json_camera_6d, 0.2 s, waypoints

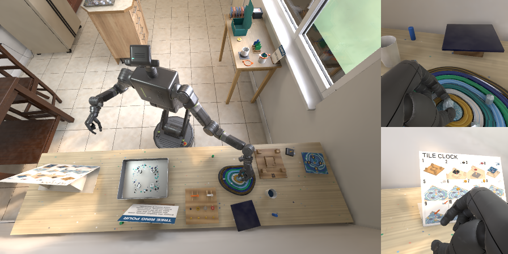R -687 32 1077, 30 87 39, -57 49 -66, 14, tips 15 26 125, 15 67 125, 7 43 74, -10 40 66, -21 39 59. L 359 366 1045, -41 69 59, -57 -70 42, 2, tips 15 -35 124, 16 -59 125, 6 -45 63, -10 -43 56, -22 -42 51. Base. Camera 1154, -2 -41 -91
{"right": {"position": [-0.687, 0.032, 1.077], "rotation": [0.766, 0.026, -0.643, -0.570, 0.491, -0.659], "gripper": 0.014, "thumb": [0.015, 0.026, 0.125], "index": [0.015, 0.067, 0.125], "middle": [0.007, 0.043, 0.074], "ring": [-0.010, 0.040, 0.066], "little": [-0.021, 0.039, 0.059]}, "left": {"position": [0.359, 0.366, 1.045], "rotation": [-0.707, 0.168, -0.687, -0.574, -0.705, 0.417], "gripper": 0.002, "thumb": [0.015, -0.035, 0.124], "index": [0.016, -0.059, 0.125], "middle": [0.006, -0.045, 0.063], "ring": [-0.010, -0.043, 0.056], "little": [-0.022, -0.042, 0.051]}, "base": [0.000, 0.000, 0.000]}

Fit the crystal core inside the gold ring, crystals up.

{"right": {"position": [-0.687, 0.032, 1.076], "rotation": [0.766, 0.026, -0.643, -0.570, 0.491, -0.659], "gripper": 0.014, "thumb": [0.015, 0.026, 0.124], "index": [0.015, 0.067, 0.125], "middle": [0.006, 0.044, 0.074], "ring": [-0.010, 0.040, 0.066], "little": [-0.021, 0.039, 0.059]}, "left": {"position": [0.358, 0.366, 1.045], "rotation": [-0.710, 0.162, -0.685, -0.566, -0.710, 0.419], "gripper": 0.000, "thumb": [0.017, -0.049, 0.119], "index": [0.018, -0.045, 0.120], "middle": [0.006, -0.044, 0.063], "ring": [-0.011, -0.043, 0.055], "little": [-0.022, -0.042, 0.051]}, "base": [0.000, 0.000, 0.000]}
